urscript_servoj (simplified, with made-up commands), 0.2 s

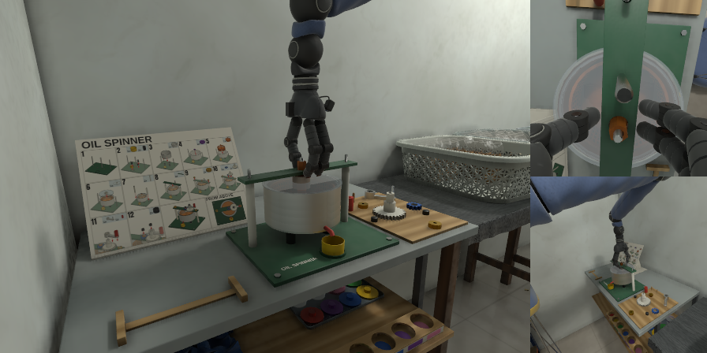R joints 107 27 -118 103 -66 9 6, 762 -104 186, 1 1 -100, -93 37 -1, 46, tips 0 -34 176, 15 34 178, -15 34 178. Torso joints 747. Base. Camera 348 505 353, 65 -72 -25, -75 -66 -4
servoj([1.8637, 0.4670, -2.0638, 1.7975, -1.1573, 0.1622, 0.1098])
rq_move(178)
set_thumb([0.000, -0.034, 0.176])
set_index([0.015, 0.034, 0.178])
set_middle([-0.015, 0.034, 0.178])
set_torso([0.747])
set_base([0.000, 0.000, 0.0000])

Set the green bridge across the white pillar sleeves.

rq_move(160)
set_thumb([0.000, -0.043, 0.179])
set_index([0.015, 0.042, 0.180])
set_middle([-0.015, 0.043, 0.180])
set_base([0.000, 0.000, 0.0001])
